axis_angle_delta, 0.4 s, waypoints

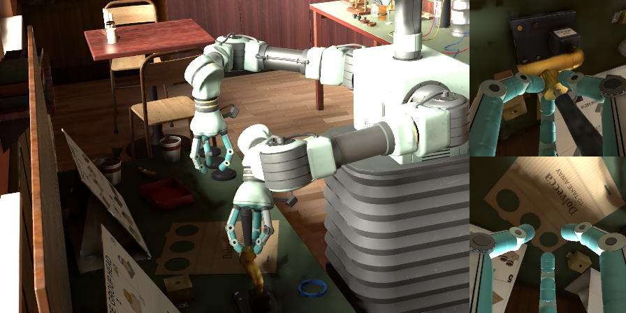R 471 -184 225, 0 0 -100, 0 100 0, 36, tips 0 -26 146, 23 13 147, -23 13 147. L 449 88 122, 25 42 -87, -51 82 25, 22, tips 0 22 145, 9 -7 141, -19 -12 146. Base. Camera 791 1543 952, -20 -91 -37, -97 24 -7

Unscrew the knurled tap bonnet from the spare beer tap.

right position: 0.0 0.1 0.0; gripper: 3.6; thumb: 0.0 0.0 0.0; index: 0.0 0.0 0.0; middle: 0.0 0.0 0.0
left position: 0.3 0.3 0.0; rotation: 0.46 -0.47 0.75 1.1; gripper: 0.9; thumb: 0.0 0.1 0.0; index: 0.1 0.0 0.0; middle: -0.1 0.0 0.0
base: 0.0 0.0 0.0
